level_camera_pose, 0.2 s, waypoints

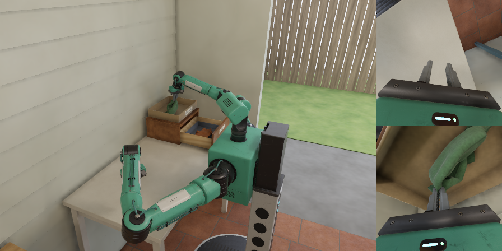R -101 806 2100, -18 94 28, -84 0 -54, 4. L -255 904 1141, 0 100 0, -88 0 -48, 32. Base. Camera 1067, 0 44 90, 100 -1 0
R475702775482594528416500446004 L436726535500600500412500452032 B500500500

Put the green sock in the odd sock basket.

R478709782482594529415500447000
